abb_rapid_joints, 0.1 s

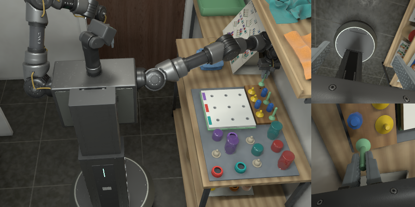R joints -45 113 -29 36 -32 66 81, 262 -899 124, 1 -1 -100, 1 100 -1, 11. L joints 152 -4 -123 110 -31 46 -149, 387 -10 286, 0 0 -100, 0 -100 0, 110. Torso joints 673. Base. Camera -1014 -149 1458, 64 -7 -76, -9 -100 2
T_ROB_R: MoveAbsJ [-45.3,112.8,-29.5,35.9,-32.0,66.4,80.9], vmax, fine, tool0;
T_ROB_R: g_MoveTo 10.5;
T_ROB_L: MoveAbsJ [152.2,-4.0,-122.8,110.3,-31.2,46.3,-148.9], vmax, fine, tool0;
T_ROB_L: g_MoveTo 110.0;
Set_torso [673.2];
Set_base [0.0,0.0,0.0];

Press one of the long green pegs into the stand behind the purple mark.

T_ROB_R: MoveAbsJ [-29.2,116.2,-36.1,47.2,-43.0,59.6,74.0], vmax, fine, tool0;
T_ROB_R: g_MoveTo 0.2;
T_ROB_L: MoveAbsJ [152.3,-4.0,-122.7,110.4,-31.2,46.3,-148.9], vmax, fine, tool0;
Set_base [-0.1,0.0,0.0];
